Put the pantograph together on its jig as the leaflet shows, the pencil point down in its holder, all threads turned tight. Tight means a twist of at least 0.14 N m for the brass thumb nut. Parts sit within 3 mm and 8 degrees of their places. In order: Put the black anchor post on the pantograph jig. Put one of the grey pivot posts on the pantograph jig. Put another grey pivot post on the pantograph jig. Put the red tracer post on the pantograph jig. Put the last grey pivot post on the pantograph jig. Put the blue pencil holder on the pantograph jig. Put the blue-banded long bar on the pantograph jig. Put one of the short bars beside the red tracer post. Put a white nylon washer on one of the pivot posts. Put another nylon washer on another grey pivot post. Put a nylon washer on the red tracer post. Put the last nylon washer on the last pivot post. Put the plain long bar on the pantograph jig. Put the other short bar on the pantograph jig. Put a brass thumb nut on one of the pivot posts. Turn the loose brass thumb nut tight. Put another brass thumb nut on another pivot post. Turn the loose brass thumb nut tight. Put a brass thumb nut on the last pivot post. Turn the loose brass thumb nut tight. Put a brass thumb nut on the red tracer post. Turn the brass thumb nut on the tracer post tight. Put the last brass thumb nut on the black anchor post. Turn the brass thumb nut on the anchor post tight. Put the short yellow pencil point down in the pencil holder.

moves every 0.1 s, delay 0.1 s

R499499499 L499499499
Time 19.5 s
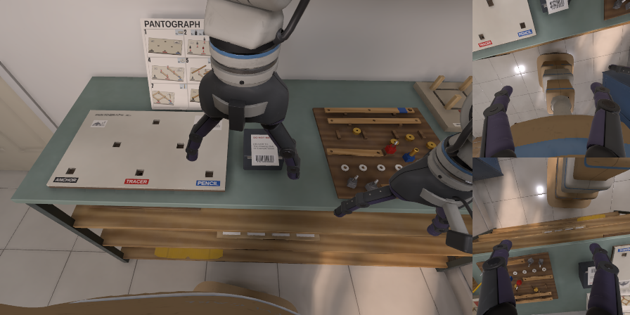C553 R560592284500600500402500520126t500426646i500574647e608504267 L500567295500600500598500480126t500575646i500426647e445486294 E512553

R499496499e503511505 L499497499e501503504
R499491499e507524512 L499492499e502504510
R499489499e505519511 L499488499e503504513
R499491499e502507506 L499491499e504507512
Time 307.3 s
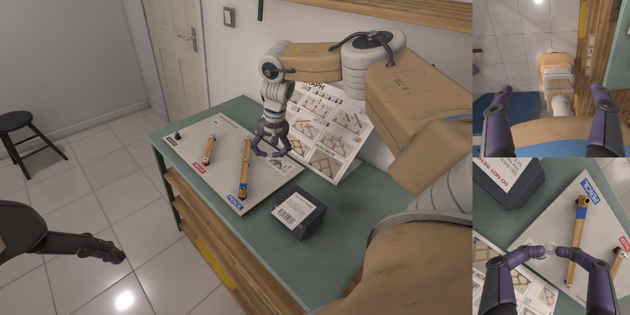C542 R524625385499600500400499509014t500483630i500514631e554537346 L446573268500600499576500565126t500575646i500426647e409497229 E460542

B532500501
B529500501
B526500500
B523500500
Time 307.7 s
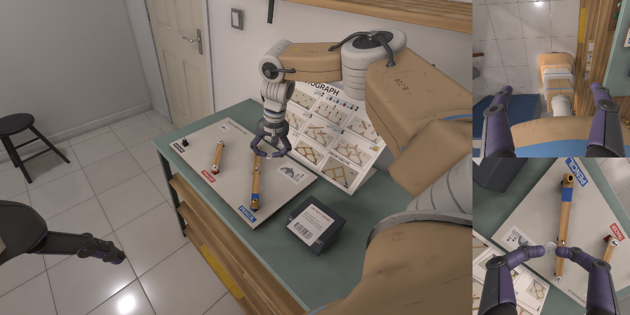C542 R524625385500600500400500509014t500483630i500514631e555537345 L446573268500600499576500565126t500575646i500426647e410497229 E460542

B520500500
B517500500
B513500500
B510500500
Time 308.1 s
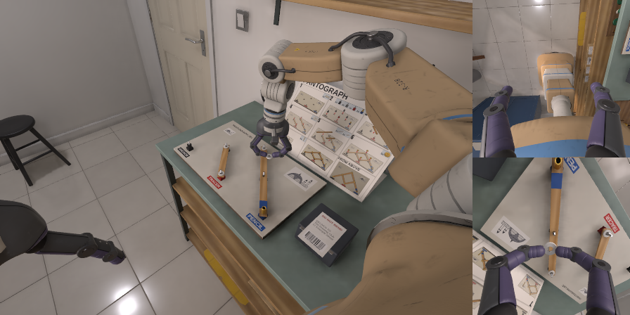C542 R524625385500600500400500509014t500483630i500514631e555537345 L446573268500600499576500565126t500575646i500426647e410497228 E460542

B506500500
B503500500
hold
hold
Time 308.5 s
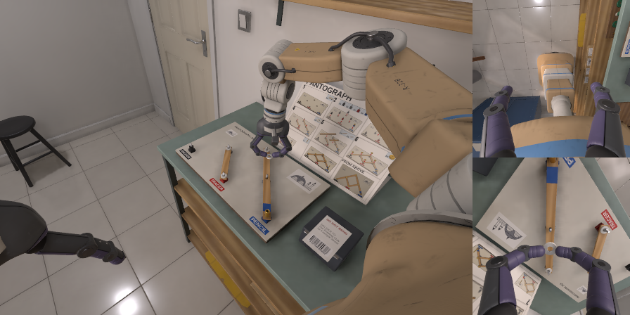C542 R524625385500600500400500509014t500483630i500514631e555537344 L446573268500600499576500565126t500575646i500426647e410497228 E460542

hold
hold
R500506498
R500516497
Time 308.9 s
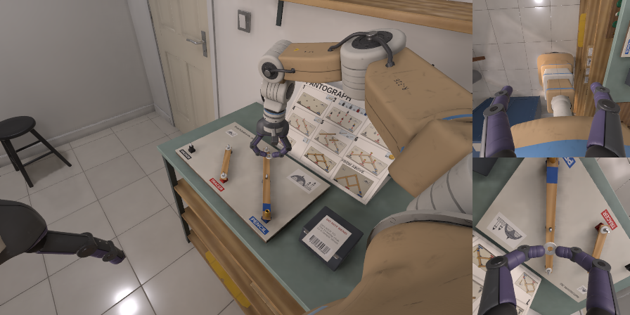C542 R524626385499600500400499509014t500483630i500514631e555538345 L446573268500600499576500565126t500575646i500426647e410497228 E460542

R500526497
R500531497501500500500
R501528497
R501519497
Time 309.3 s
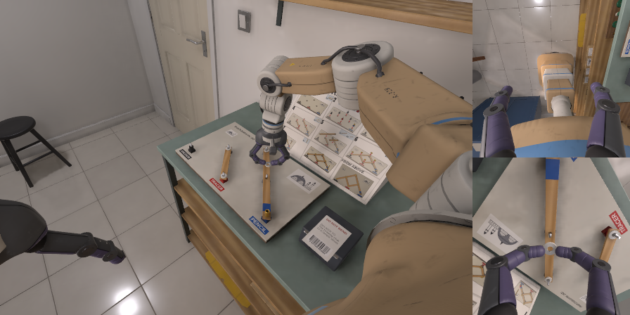C542 R524638384500600500400500509014t500483630i500514631e553545345 L446573268500600499576500565126t500575646i500426647e410497228 E460542

R500509497
hold
R500498498
hold
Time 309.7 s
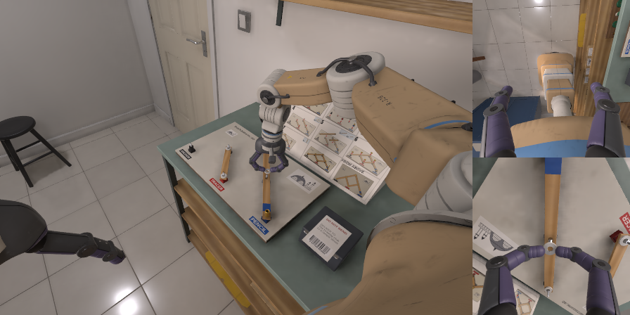C542 R524642384500600500400500509014t500483630i500514631e553546345 L446573268500600499576500565126t500575646i500426647e410497228 E460542

R500499498
R500504498
R500509498
R500511498
R500510498
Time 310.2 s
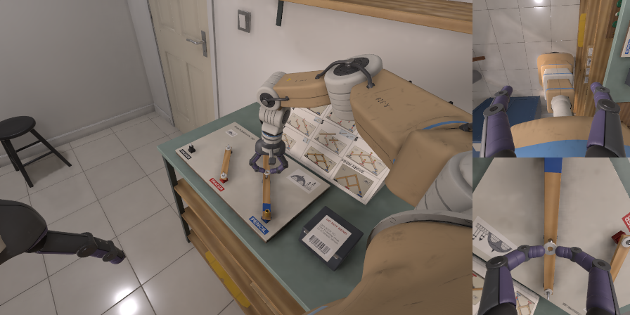C542 R524645384500600500400500509014t500483630i500514631e551549344 L446573268500600499576500565126t500575646i500426647e410497228 E460542

R500508498
R500507498
R500503498
R501500498
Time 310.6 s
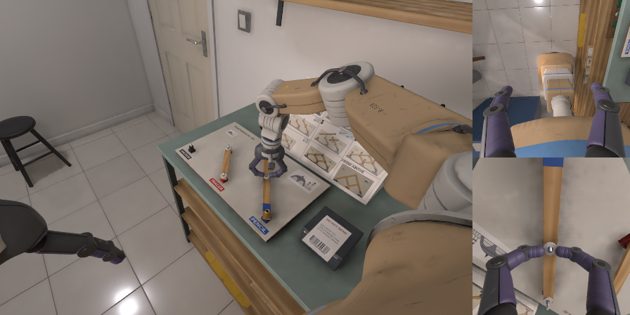C542 R523649384500600500400500509014t500483630i500514631e550551344 L446573268500600499576500565126t500575646i500426647e410497228 E460542

R501498498501500500500
hold
R500498498
hold
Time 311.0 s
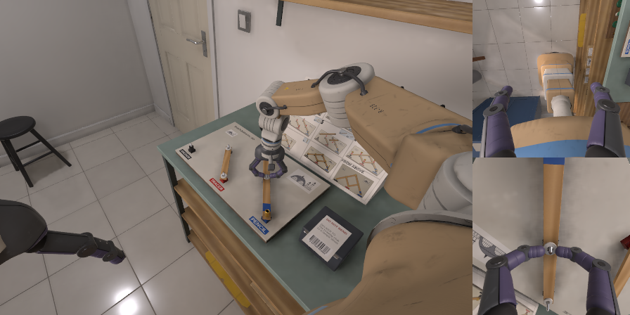C542 R524649384500600501400500509014t500483630i500514631e551551344 L446573268500600499576500565126t500575646i500426647e410497228 E460542

hold
R500499498
R500500498i500497499
R500500498t500501500i500499500
Rt500499500i500501500
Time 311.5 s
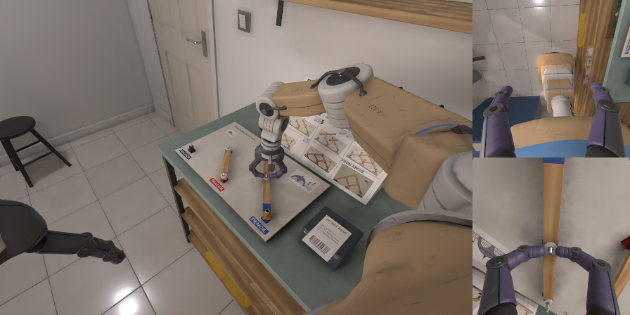C542 R524650384500600501400499508014t500483630i500514631e550552344 L446573268500600499576500565126t500575646i500426647e410497228 E460542

Rt500496500i500503500
Rt500494500i500506500
Rt500494500i500509500
hold
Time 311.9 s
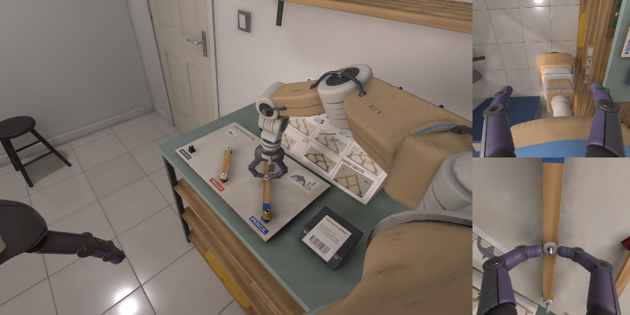C542 R524650384500600501400499508025t500477630i500519631e550552344 L446573268500600499576500565126t500575646i500426647e410497228 E460542

hold
hold
hold
R500496498
R500487498
